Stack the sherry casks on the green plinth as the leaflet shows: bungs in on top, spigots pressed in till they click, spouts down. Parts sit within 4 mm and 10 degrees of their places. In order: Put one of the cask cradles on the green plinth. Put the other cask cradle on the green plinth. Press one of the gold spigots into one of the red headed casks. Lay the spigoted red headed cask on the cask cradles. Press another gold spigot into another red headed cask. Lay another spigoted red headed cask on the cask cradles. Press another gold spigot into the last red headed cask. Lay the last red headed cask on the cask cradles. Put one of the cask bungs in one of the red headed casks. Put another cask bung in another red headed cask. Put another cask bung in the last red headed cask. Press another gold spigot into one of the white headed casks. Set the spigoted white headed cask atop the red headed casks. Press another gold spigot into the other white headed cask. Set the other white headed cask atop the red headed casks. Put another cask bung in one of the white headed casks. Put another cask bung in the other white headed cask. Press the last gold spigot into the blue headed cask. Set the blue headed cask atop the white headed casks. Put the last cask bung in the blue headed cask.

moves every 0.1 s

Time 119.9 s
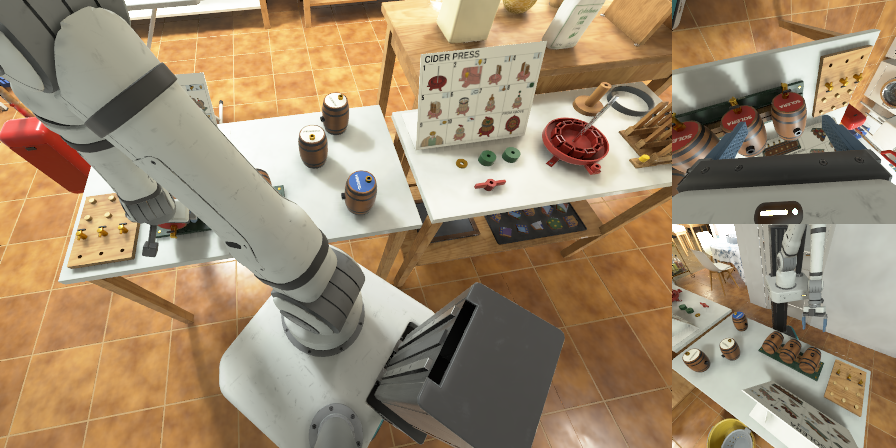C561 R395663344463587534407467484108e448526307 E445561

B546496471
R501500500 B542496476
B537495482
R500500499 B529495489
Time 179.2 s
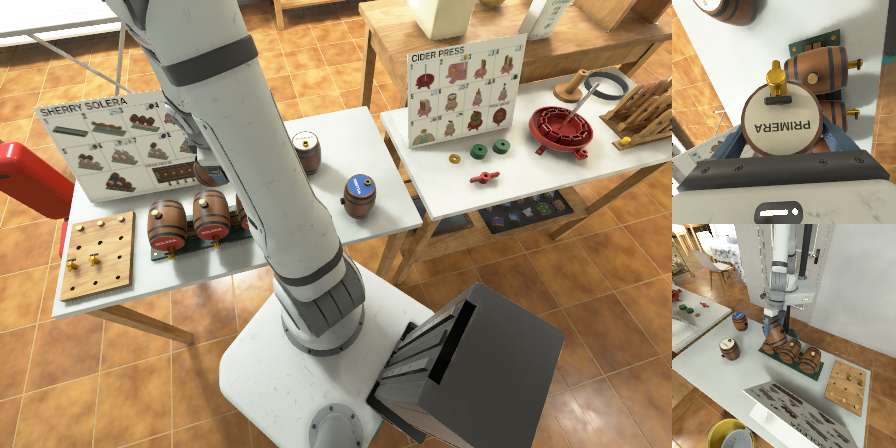C561 R424651376484595527505528404098e469521317 E445561

R453501465496526524500
R460501470496525521500
R465501473497525519500
R469501476498527517500
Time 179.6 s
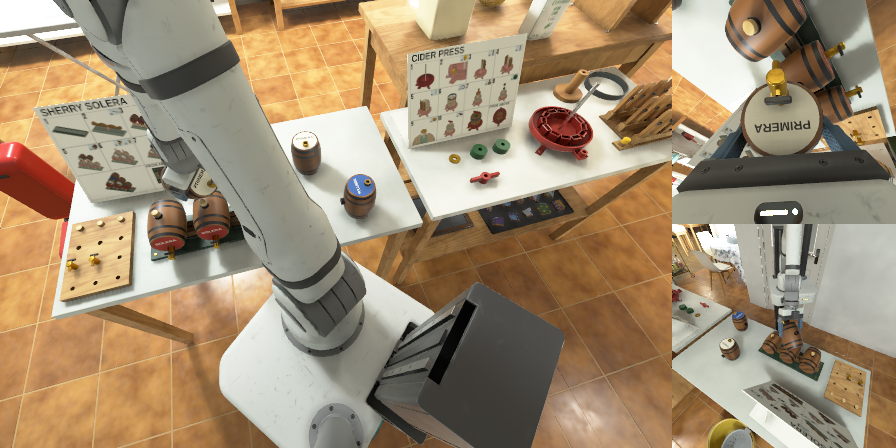C561 R410652366469590531469521407098e464520312 E445561

R473502478498529516500
R478503479499532515500
R482505478500534514500
R487507476501534512500
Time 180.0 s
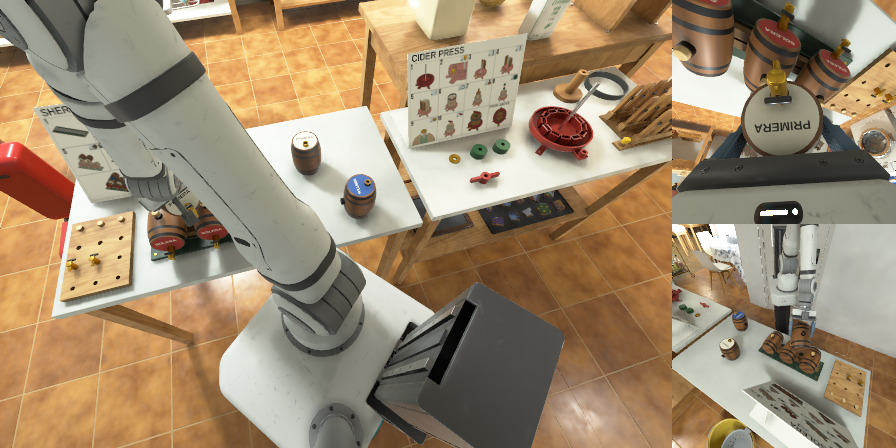C561 R400655356468582547425508435098e456522308 E445561

R491508475501533511500
R494507475502529509500
R497506476503523506500
R498504481503515503500
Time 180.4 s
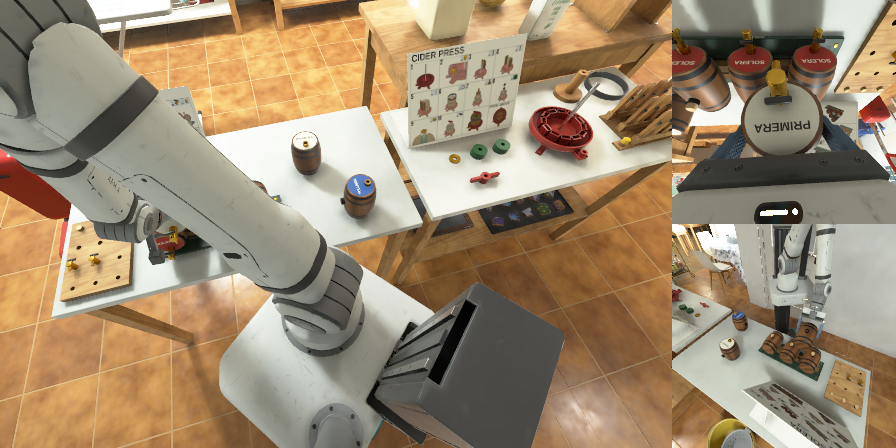C561 R398658346480578560405501468098e445526300 E445561

R499501488502509502500
R499499494501504501500
hold
hold
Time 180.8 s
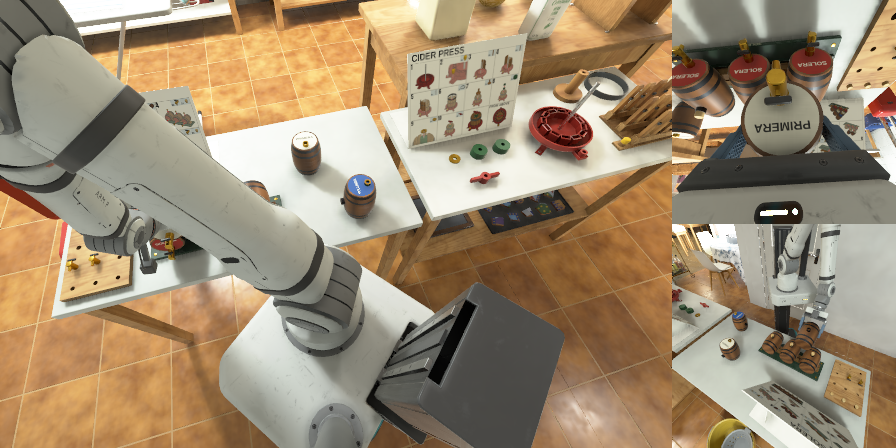C561 R397658344483577562404500473098e442527298 E445561

hold
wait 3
R500501503502501501500
R499503508504501501500
R497508515507501501500
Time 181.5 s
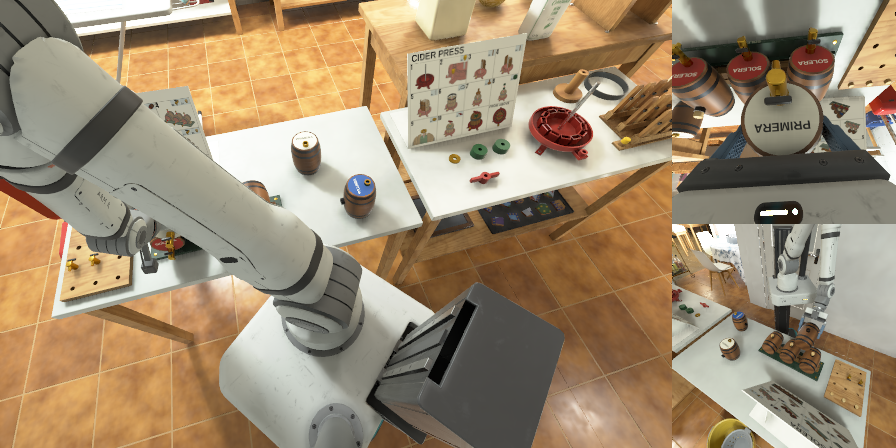C561 R397659345483575563404500474098e441528298 E445561

R495512520509501502500
R495516522510500502500
R495517520509500502500
R496516513507500502500
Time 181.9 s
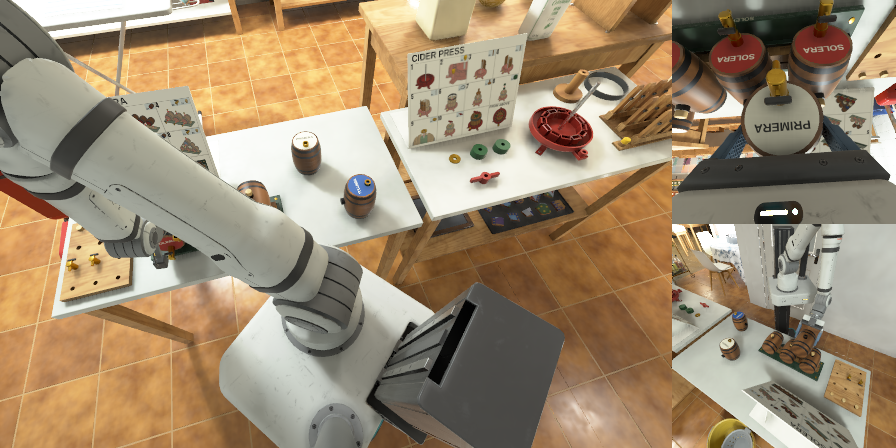C561 R395666354481567572403501474098e431536303 E445561

R498514506
R500511502
R501508501
R501505500
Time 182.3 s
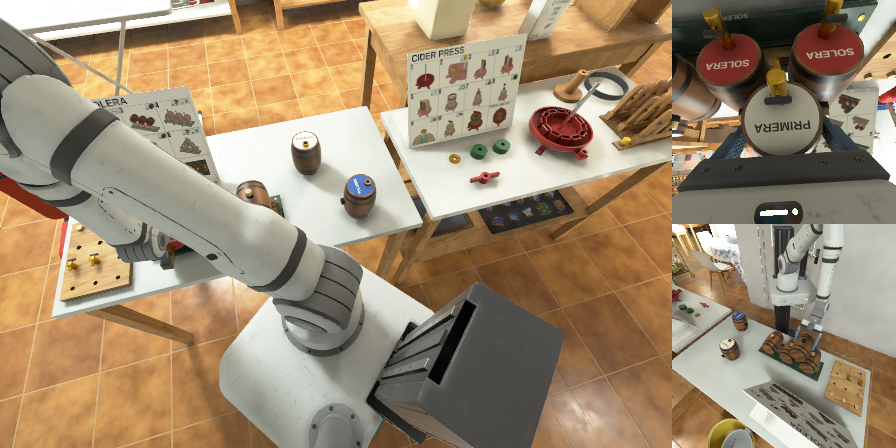C561 R394670356481564574403501474098e426542305 E445561

R500503499
hold
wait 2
R500501500500500500510
hold
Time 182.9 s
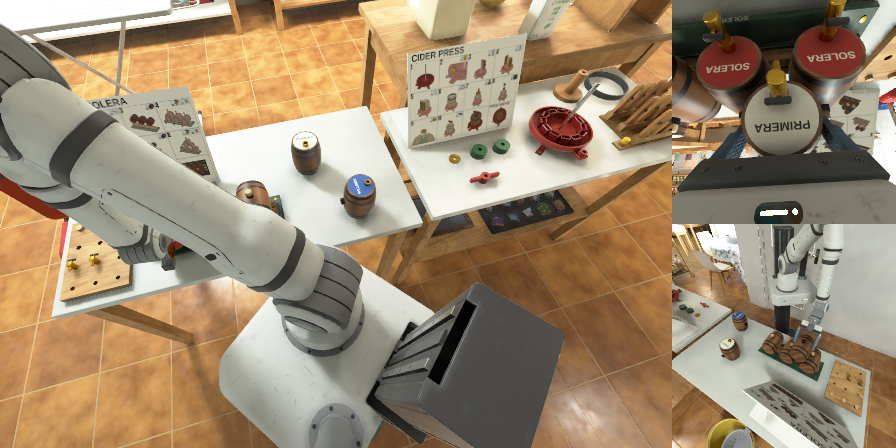C561 R394672356481564575403501474098e424543305 E445561

hold
hold
hold
hold
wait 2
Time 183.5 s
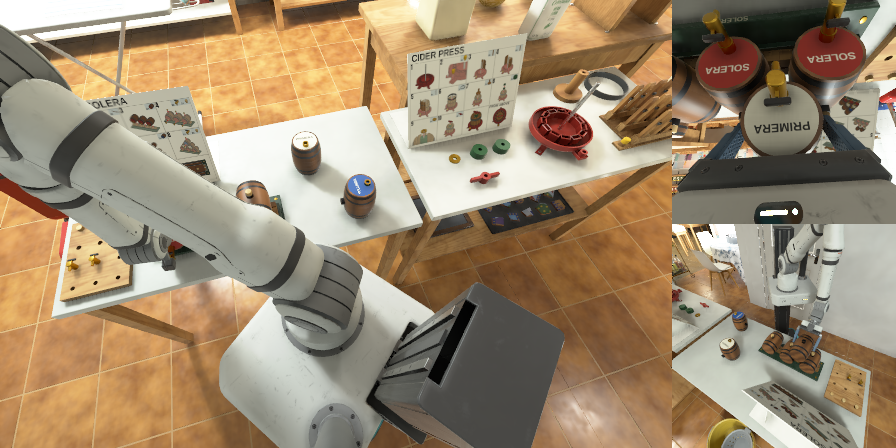C561 R394672356481564575403501474108e424543305 E445561

R501497498
R501494494
R503489487
R504484480
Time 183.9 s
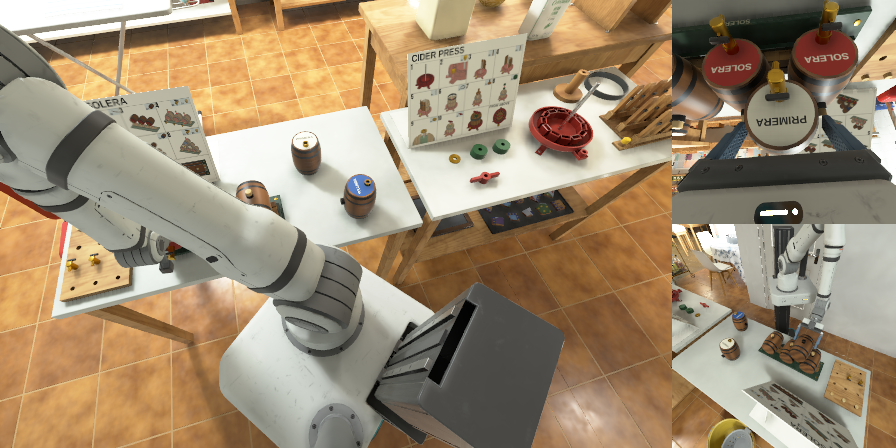C561 R395670353481564575403501474108e426541303 E445561

R503476472499499502500
R498472467497498504460
R486472464494496508460
R470475465490494511460
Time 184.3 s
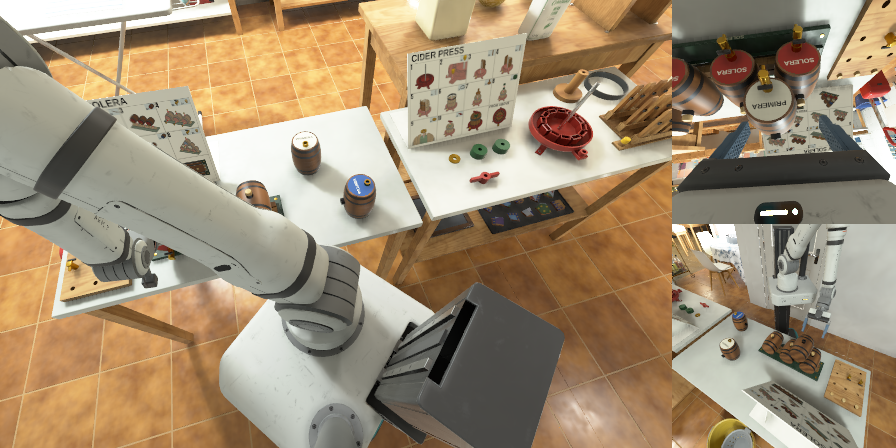C561 R393659341475565571404494472100e435531294 E445561

R454480466485491514460
R443485468481489516460
R437492467478488514460
R436499467477488511461
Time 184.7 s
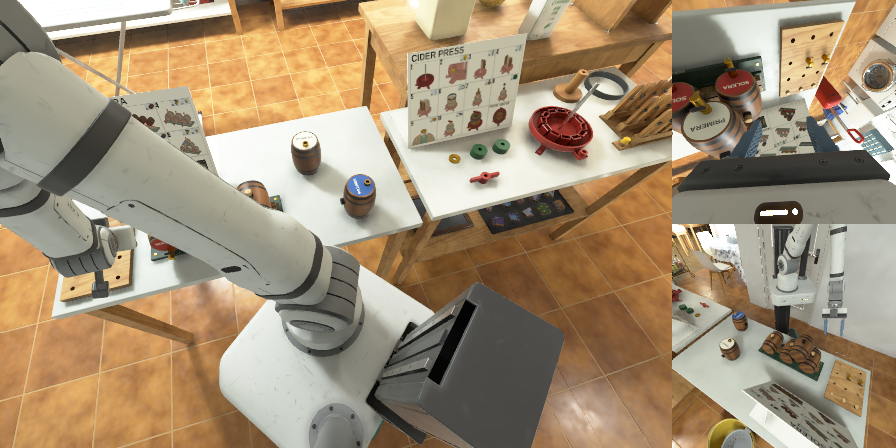C561 R369653325450574545414464463059e441527291 E445561

R442507470478489505500
R449513475479490500500
R454521482480491495500
R456532488481492489500
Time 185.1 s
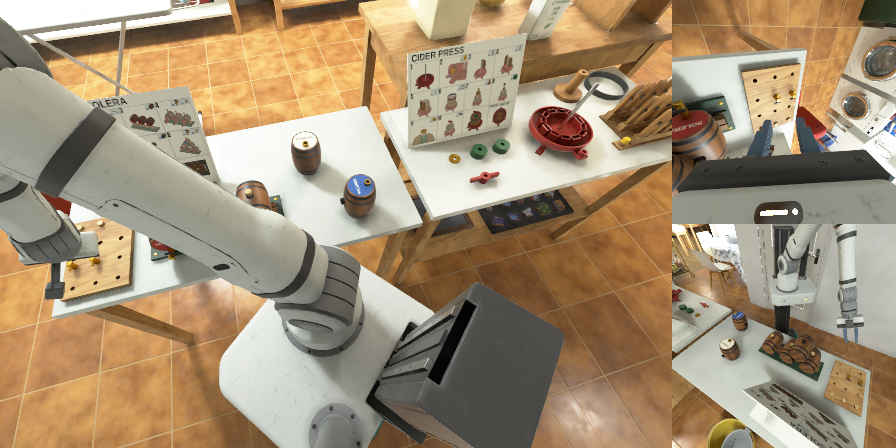C561 R348659315447583516418455464034e434532295 E445561

R461539496484494485500
R469537505490497484500
R478532511496500485500
R482530516499501485500
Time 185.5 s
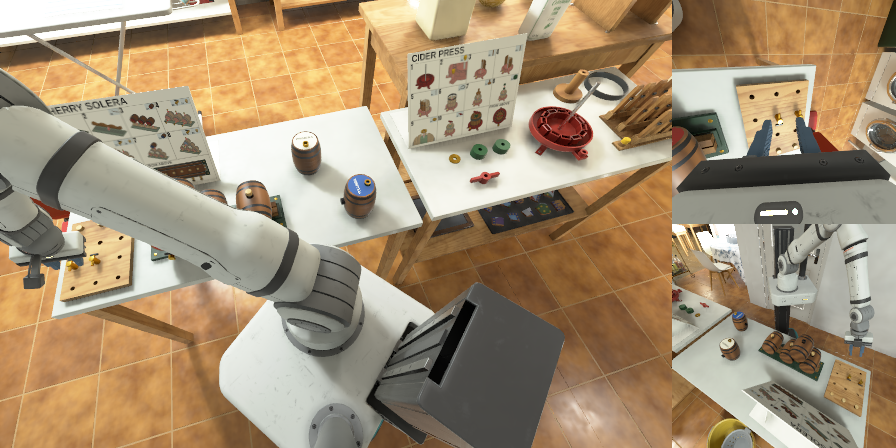C561 R337674317466594503411469466034e419547301 E445561

R479534526503503483500
R477534535507505482500
R479528536511506485500
R483518531511506489500
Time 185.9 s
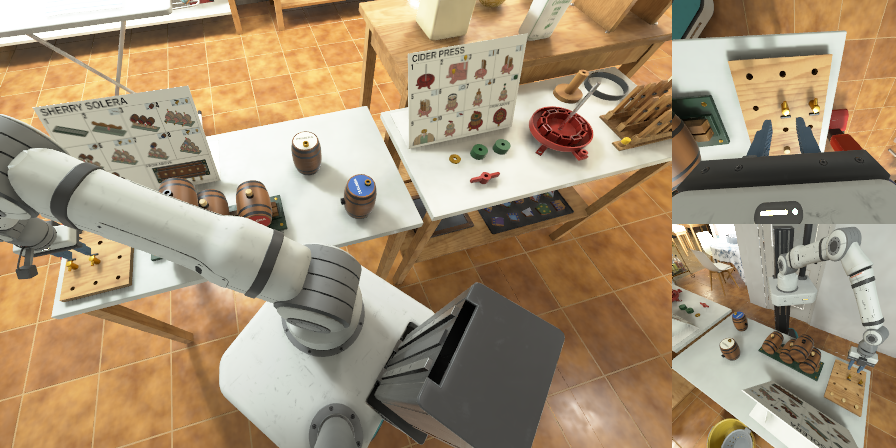C561 R329686330489598514405494471034e407567304 E445561

R488510521509504494500
R493505512505503497500
R497501505
R499499501501500500500
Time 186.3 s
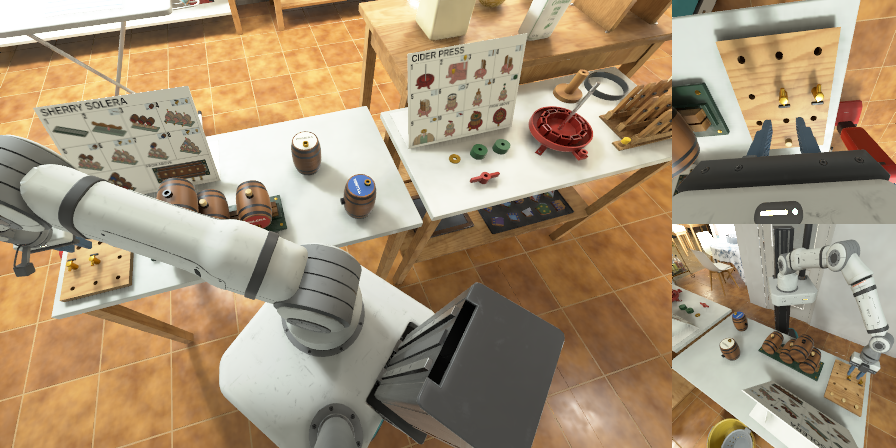C561 R326688335494598520403500474034e403576305 E445561

R500500500
hold
hold
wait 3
R500503499
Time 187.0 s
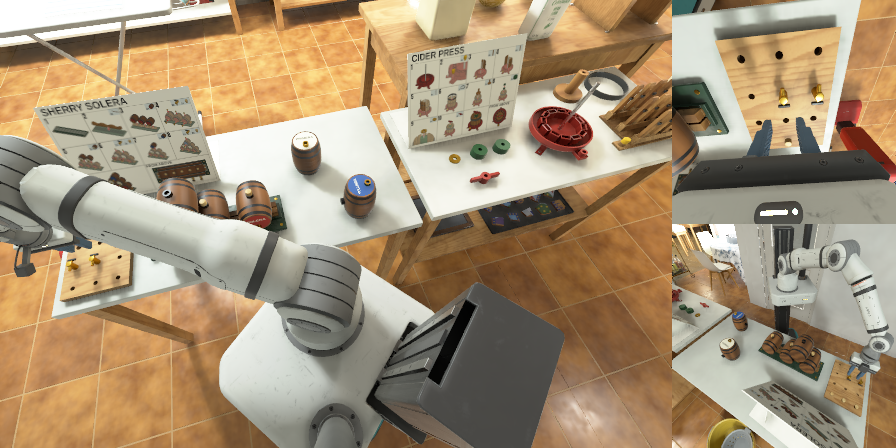C561 R326689335494598521404500474034e403576305 E445561

R500508497
R500515495499500500500
R500520494
R501521495499500499500
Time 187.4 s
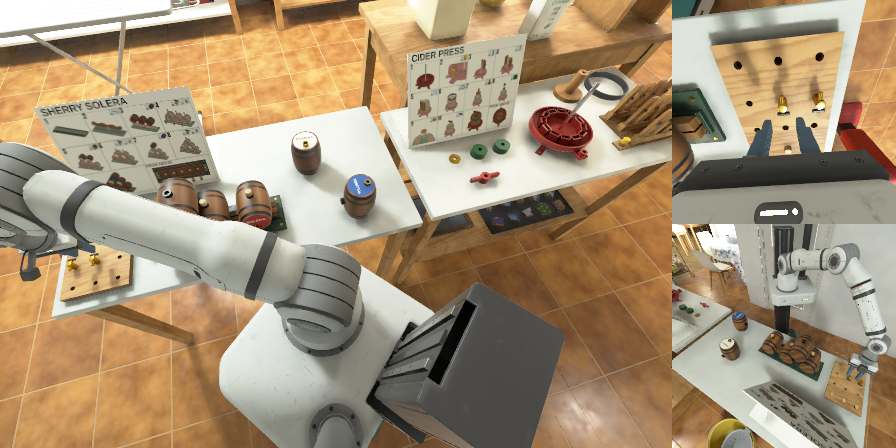C561 R326694333494598520403500474034e401580305 E445561

R501520496
R500513498
R500507499
R500502500
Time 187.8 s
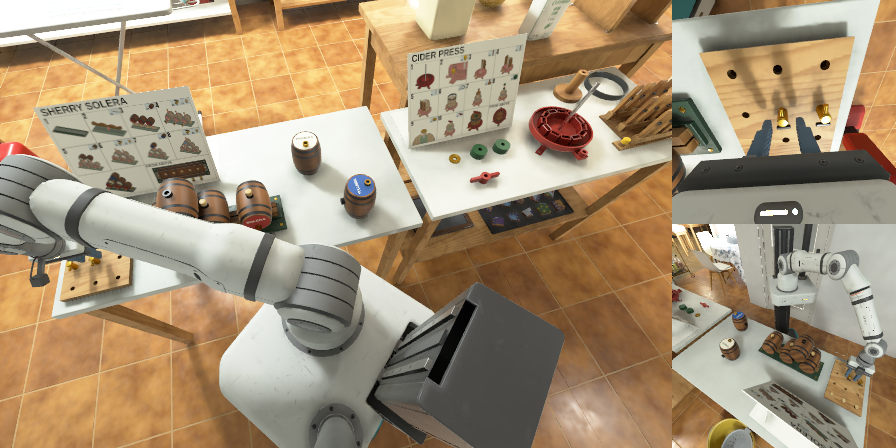C561 R326700332495598519404500474034e400584304 E445561

hold
hold
R501499500500500500466
hold
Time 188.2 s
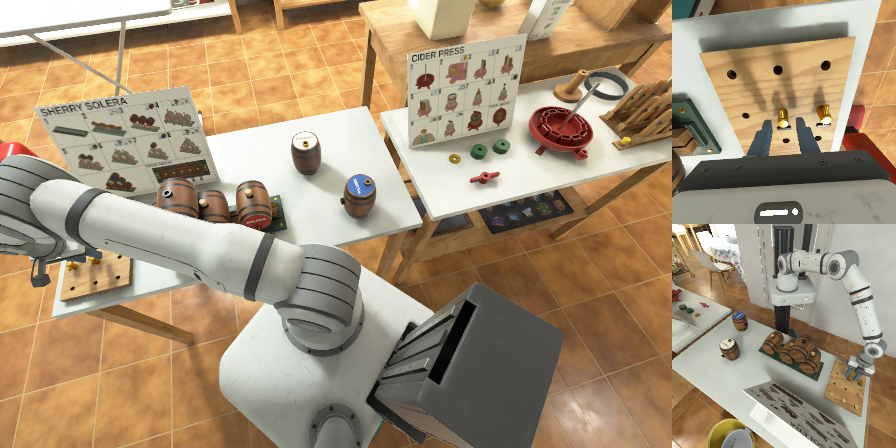C561 R326700332495598519404500474034e400584304 E445561

hold
hold
hold
R500500500
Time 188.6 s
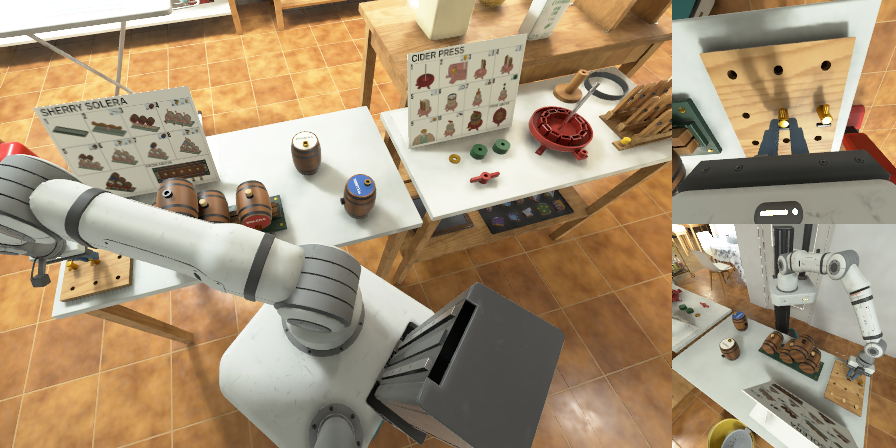C561 R326700332495598519404500474014e400584304 E445561

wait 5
R500501500
hold
hold
R500499500
R500497500
R500492500
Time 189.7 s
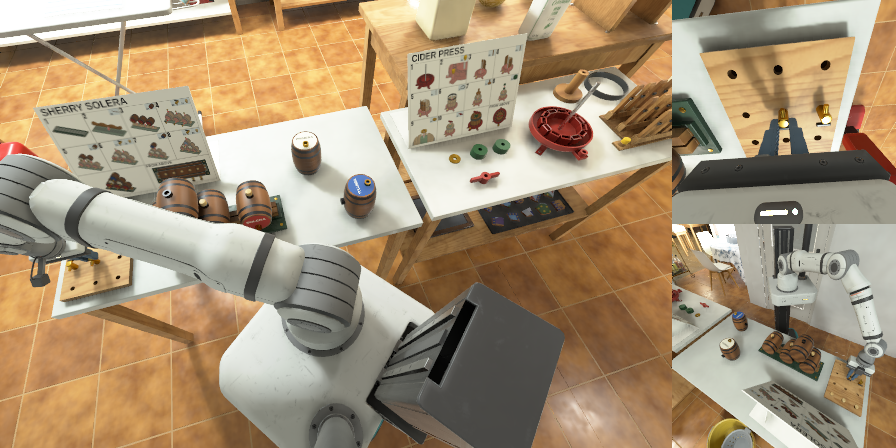C561 R326700332495598519404500474014e400584304 E445561

R501487501
R503480506
R508477513
R515475525
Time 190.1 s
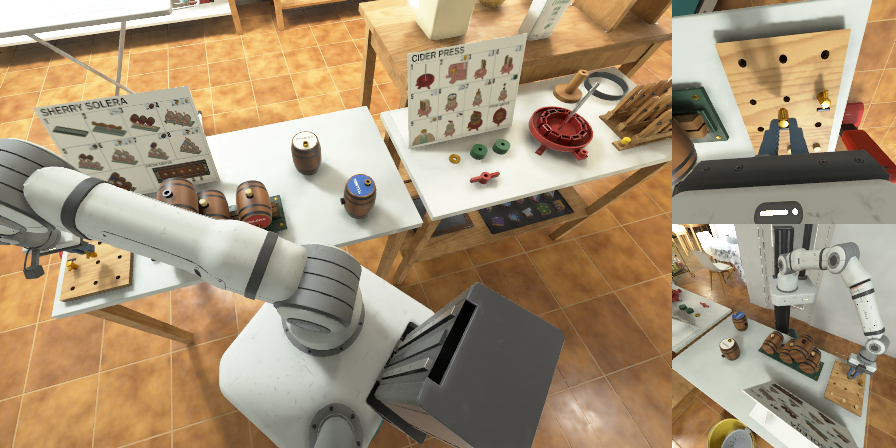C561 R327693335495598519403500474014e402578306 E445561

R522477535
R530480544
R536483548
R540484549
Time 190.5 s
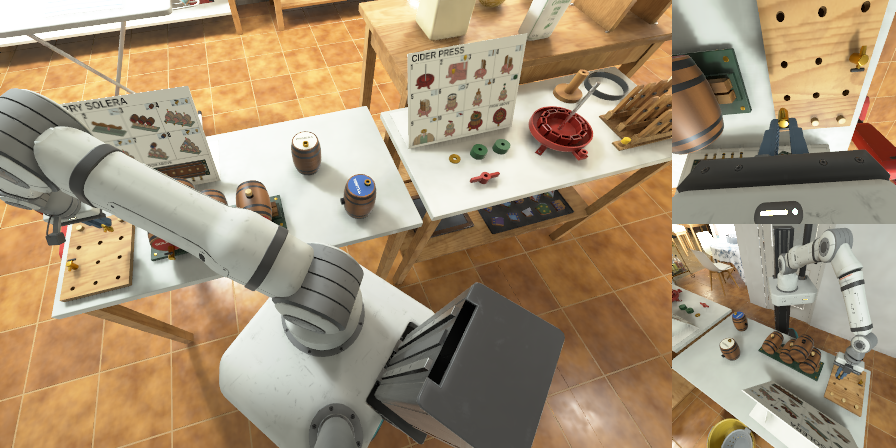C561 R338685351495598519404500474014e409568314 E445561

R542484547
R544484545
R546484542
R548484539
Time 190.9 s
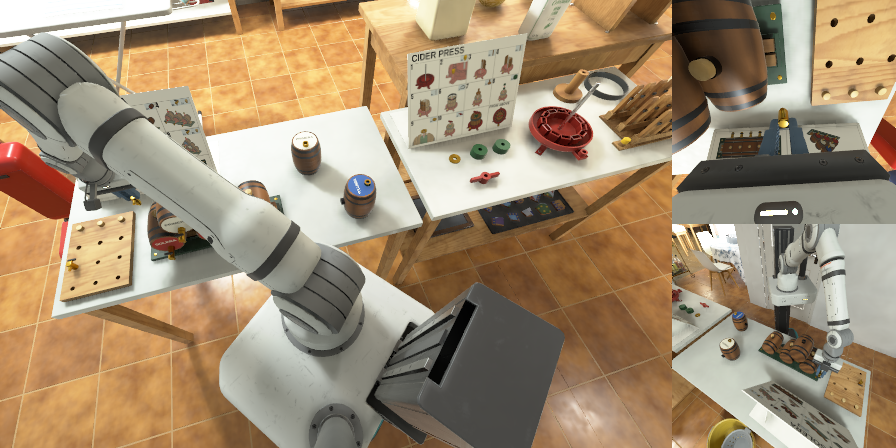C561 R359678372495598519404500474014e420558324 E445561

R550484537
R553485535
R554485533
R555486531
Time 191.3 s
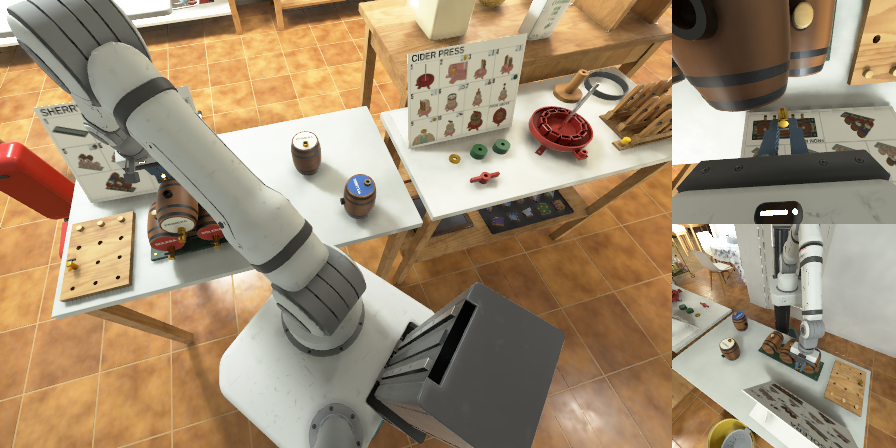C561 R380671386494598519404500474014e433549331 E445561

R556486529
R558488527500501499500
R558488526500502499500
R559489524500502500500
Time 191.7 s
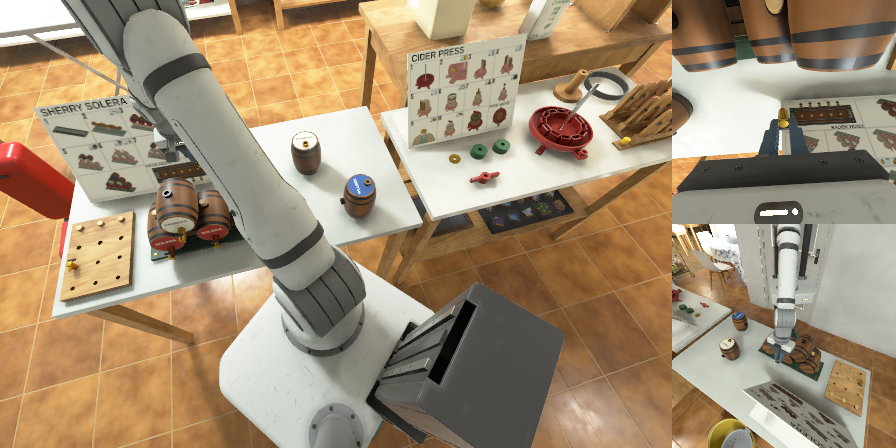C561 R403666397495598519403500475014e446541336 E445561

R559490523500502500500
R560492522500502500500
R560493522500502499500
R561494521500502499500
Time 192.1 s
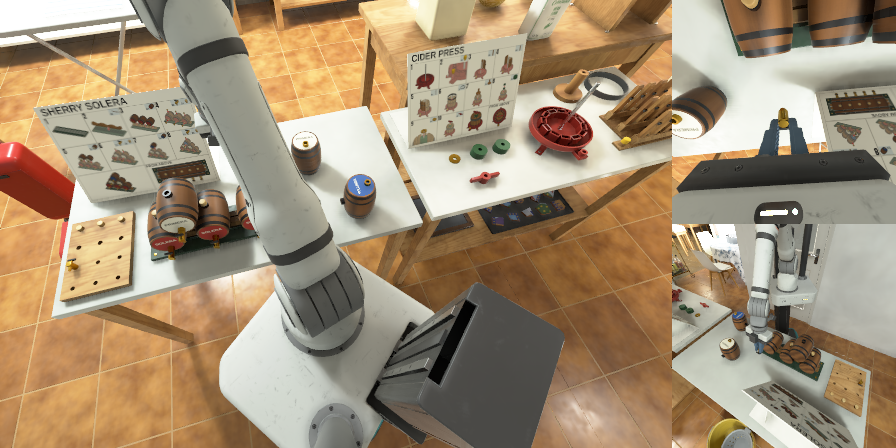C561 R428663406495598519403500478014e460536340 E445561

R561494521
R561496520501502500500
R561498520
R561499520500502500500
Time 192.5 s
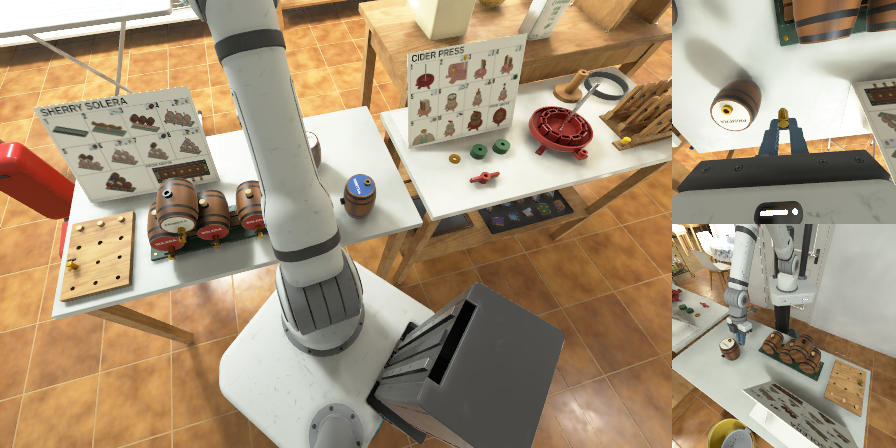C561 R453662414495598520402500480014e473534343 E445561

R560499520
R553500518500501499500
R544501514
R530500509
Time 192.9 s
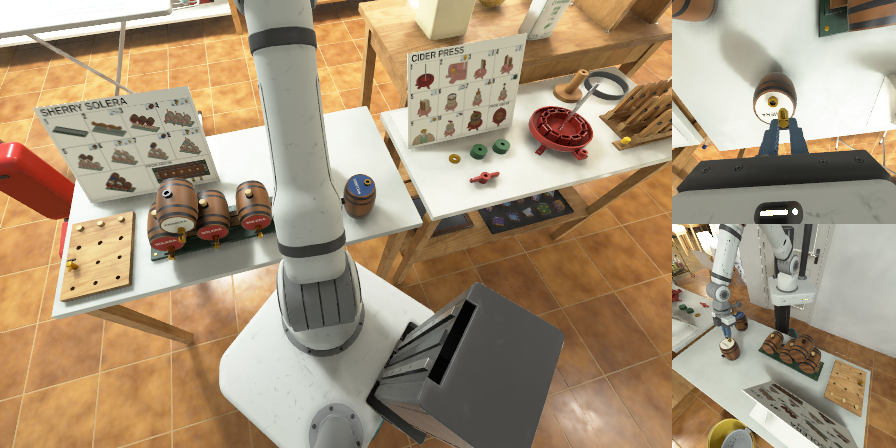C561 R471662420496598520402500481014e484535347 E445561

R518500506
R507500503500501500500
hold
hold
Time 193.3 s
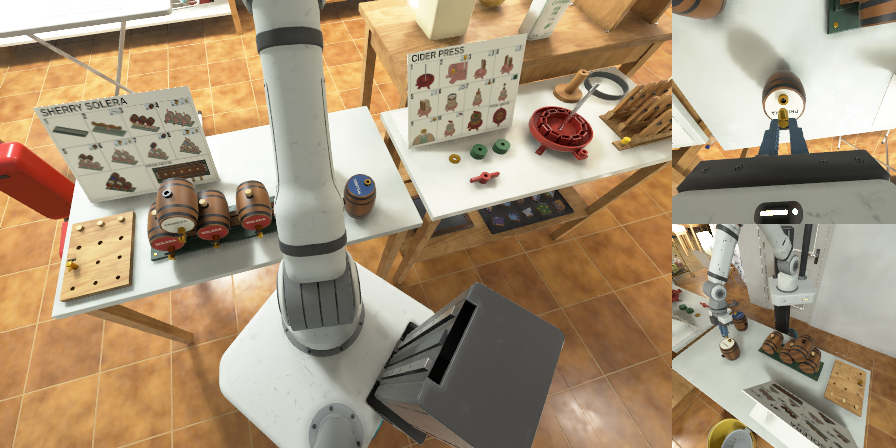C561 R476662422496598520402500482014e486535348 E445561

hold
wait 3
R500502499
R500505499
R500508498
